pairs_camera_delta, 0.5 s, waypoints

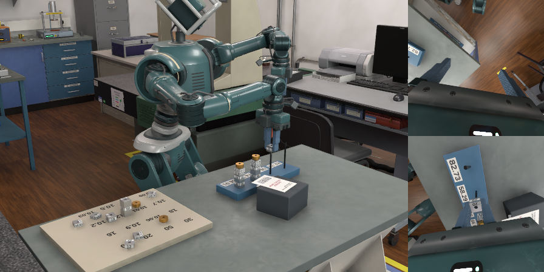R 226 34 1607, 1 95 32, 66 24 -71, 23. L 303 -162 1927, 1 95 32, 41 -30 86, 110. Base. Camera 678, -1 -95 -32

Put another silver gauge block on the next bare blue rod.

R: position x=+0 y=+12 z=+4 rotation rx=+0.0 ry=+0.1 rz=-0.2 grip=-5 | L: position x=+0 y=+0 z=+0 | base forward=+0 left=+0 turn_left=+0.0
